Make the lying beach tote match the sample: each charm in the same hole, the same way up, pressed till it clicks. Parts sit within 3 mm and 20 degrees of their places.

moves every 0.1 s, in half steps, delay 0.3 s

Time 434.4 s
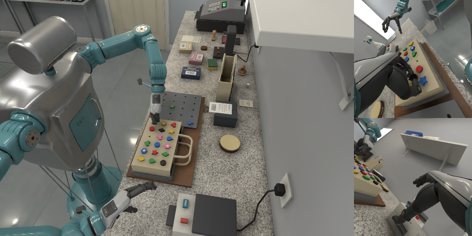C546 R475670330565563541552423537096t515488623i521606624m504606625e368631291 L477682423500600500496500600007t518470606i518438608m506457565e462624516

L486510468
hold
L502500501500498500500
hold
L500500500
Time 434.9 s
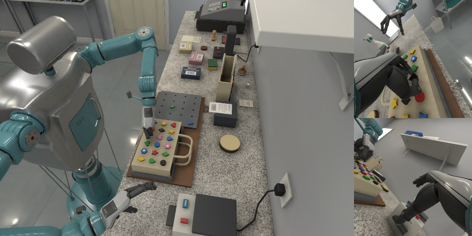C546 R475670330566563541552423537096t515488623i521606624m504606625e368631291 L472684410500600500489500599007t518470606i518438608m506457565e465622504

hold
L500504500503492502500
L503508499507486504500
L501510498
L500510500
L499510502
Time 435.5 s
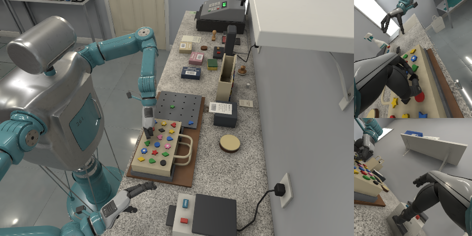C546 R475670330566563541552423537096t515488623i521606624m504606625e368631291 L472685410499600502485498599007t518470606i518438608m506457565e466621503

L500510500
L501510498
L501510498
hold
L500500500
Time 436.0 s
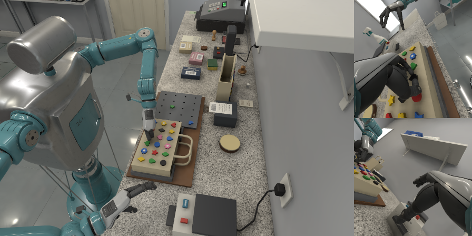C546 R475670330566563541552423537096t515488623i521606624m504606625e368631291 L472687410498600503482497598007t518470606i518438608m506457565e466622502

hold
hold
hold
hold
hold
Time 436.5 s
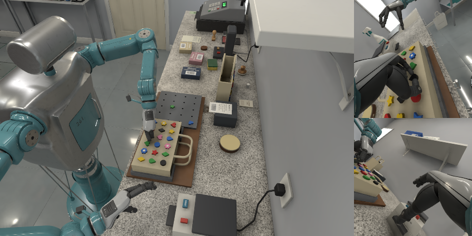C546 R475670330566563541552423537096t515488623i521606624m504606625e368631291 L472688410498600503482497598007t518470606i518439608m506457565e466622502

Lt499499499i500503499m500499500
Lt500499500i500501500m500499500
Lt500501500i500499500m500501500
Lt500502500i500498500m500501500
Lt500503500i500497500
Lt500503500i500497500
Lt500501500i500497500
hold
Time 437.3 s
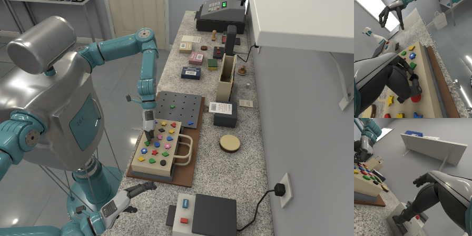C546 R475670330566563541552423537096t515488623i521606624m504606625e368631291 L472688410498600503482497598010t518472606i518437608m506457565e466622502

L500496500
L500482500i499499500
L501474503i499498500m500500502
L501482514503500499500t499500500m500500505
L501494526504500498500i500499500m500500506
L500502531m500500506
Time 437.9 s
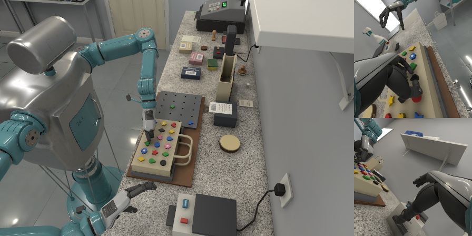C546 R475670330566563541552423537096t515488623i521606624m504606625e368631291 L472685410498600503482497598012t518473606i517434608m506457565e466621503

L502506527
L501514514m500499503
L500522504
L500528500
L500532500
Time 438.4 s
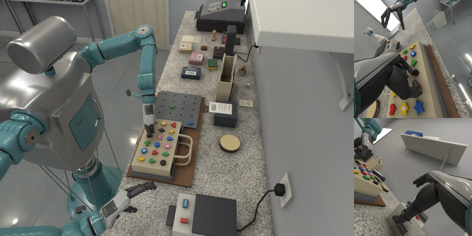C546 R475670330566563541552423537096t515488623i521606624m504606625e368631291 L472685416500600504482496598013t517473606i517433608m506457573e464621508

L498538503
L498544503i499498503e504510493
Li499498504e504510493
Li499497505
Lt500501503i499497506
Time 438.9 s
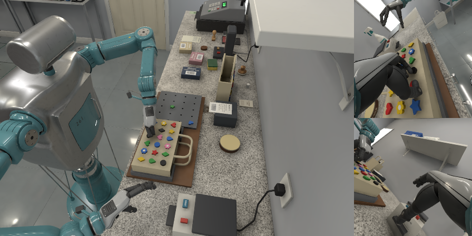C546 R474670330566563541551422537096t515488623i521606624m504606625e368631291 L472688416501600502482498598012t517473605i518434605m506456574e464623508

hold
L500528504t500507503i498490506
L500488504t498513503i497481506
L500448504t497521509i496471512
L502426504502496501500t497519511i497469512
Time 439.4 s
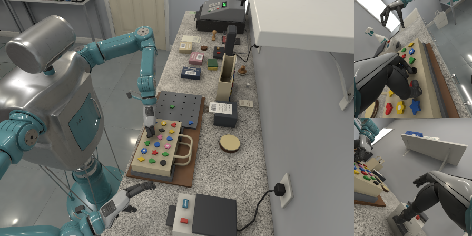C546 R474670330566563541551423537096t515488623i521606624m504606625e368631291 L472688415501600502482498598012t517473605i518435605m506456574e464622508

L506432506500490500500t499509508i500492506
L511452509498478499500t500501503i501506501e486462508
L514466511498468499500i501511499
L517472515498464499500
L518472516499462497500t500499500
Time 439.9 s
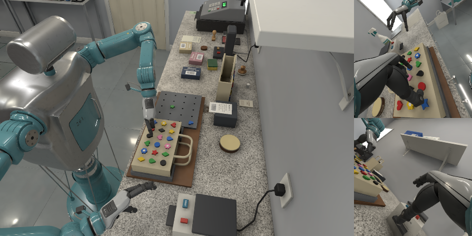C546 R475670330566563541552423537096t515488623i521606624m504606625e368631291 L473675417499600504477496597048t514495617i514406619m506456574e462615510

L518474516499462497500i500501500
L518474516498462499500
L518474516498464499500
L518474516498464499500
L518474516500462500500e488472500
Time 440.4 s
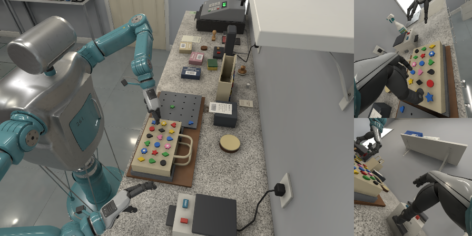C546 R475670330566563541552423537096t515488623i521606624m504606625e368631291 L478667421500600502446498584041t515492617i515414618m506456574e459608513

L518474516500462500500
L518474516498462499500
L517478515499468497500
L509486508501482498500
L503496502500494500500
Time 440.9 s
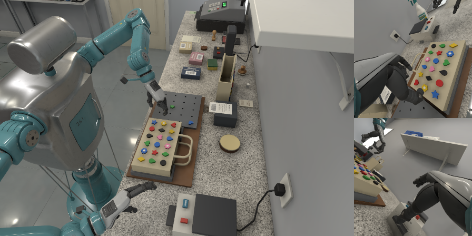C546 R475670330566563541552423537096t515488623i521606624m504606625e368631291 L483660425499600501420499560041t515491617i515414618m506456574e456602512

hold
hold
hold
hold
hold
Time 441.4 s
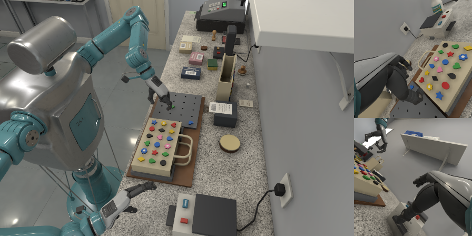C546 R475670330566563541552423537096t515488623i521606624m504606625e368631291 L485657427500600500413500550041t515491617i515414618m506456574e455601512

hold
hold
hold
hold
hold
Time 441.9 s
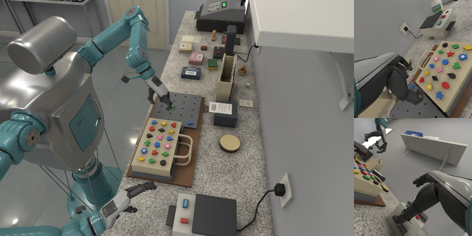C546 R475670330566563541552423537096t515488623i521606624m504606625e368631291 L485657427500600500414500550041t515491617i515414618m506456574e455601512

hold
hold
hold
hold
hold
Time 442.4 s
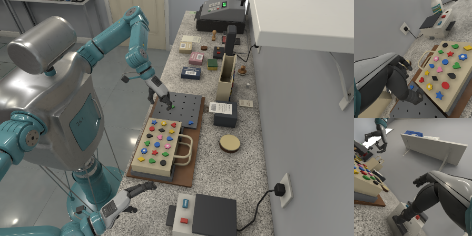C546 R475670330566563541552423537096t515488623i521606624m504606625e368631291 L485657427500600500414500550041t515491617i515414618m506456574e455601512

done
